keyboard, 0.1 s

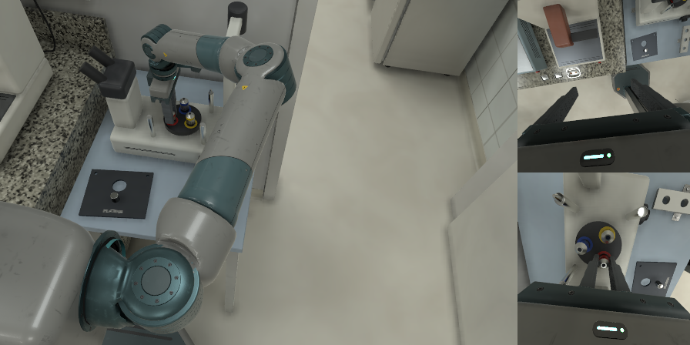R -184 909 791, 0 100 0, -13 0 -99, 24. L -642 522 562, 0 100 0, 99 0 -14, 128. Base. Camera 1032, 7 83 55, 100 -8 0

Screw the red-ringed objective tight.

R> e12 x24
